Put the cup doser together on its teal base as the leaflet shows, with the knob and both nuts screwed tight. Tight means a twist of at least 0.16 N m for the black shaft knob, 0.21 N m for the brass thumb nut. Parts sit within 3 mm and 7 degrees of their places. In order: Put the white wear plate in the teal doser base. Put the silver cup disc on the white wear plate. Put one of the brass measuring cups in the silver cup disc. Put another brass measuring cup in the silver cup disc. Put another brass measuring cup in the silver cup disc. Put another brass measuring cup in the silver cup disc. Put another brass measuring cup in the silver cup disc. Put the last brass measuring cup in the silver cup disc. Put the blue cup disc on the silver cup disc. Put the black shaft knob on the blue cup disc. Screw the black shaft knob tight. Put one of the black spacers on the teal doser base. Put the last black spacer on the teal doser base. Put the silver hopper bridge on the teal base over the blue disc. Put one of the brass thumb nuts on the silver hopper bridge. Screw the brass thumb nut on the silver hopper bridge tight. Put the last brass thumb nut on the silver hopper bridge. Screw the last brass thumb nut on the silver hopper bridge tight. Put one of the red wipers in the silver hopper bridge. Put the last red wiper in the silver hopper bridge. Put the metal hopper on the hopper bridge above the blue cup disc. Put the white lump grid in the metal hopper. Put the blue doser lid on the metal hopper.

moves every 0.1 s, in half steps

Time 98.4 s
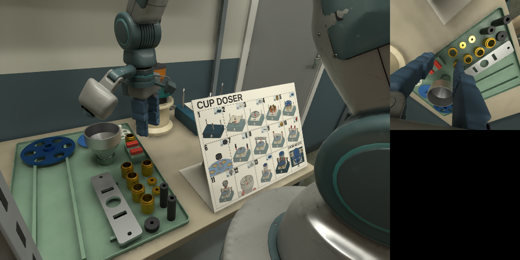C530 R473584376501600501464502407044e516446333

R495602491498512501500
R501584497499508503500
R504554498
R504532498
R502512499
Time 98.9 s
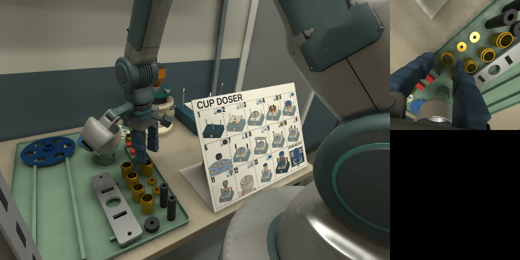C530 R473604375500600500459500409044e506457341

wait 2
R502498499
hold
R503500501
hold
R503500501
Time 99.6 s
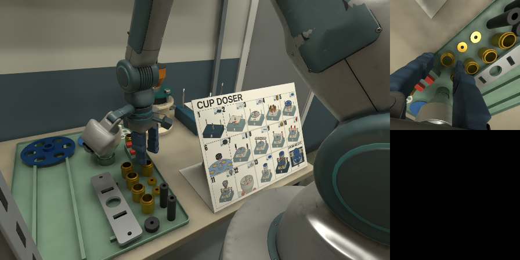C530 R473604376500600500459500409044e506457342

hold
hold
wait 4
R504510498
R505524496
R505538496
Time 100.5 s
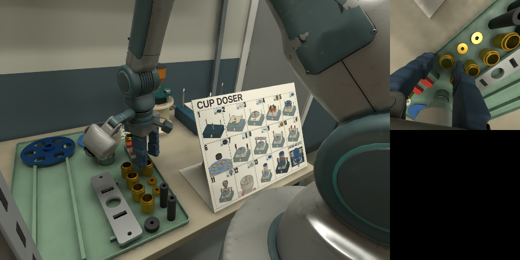C530 R473608376500600500459500409044e505459343

R502544499
R502536499
R503522501
R503508501
hold
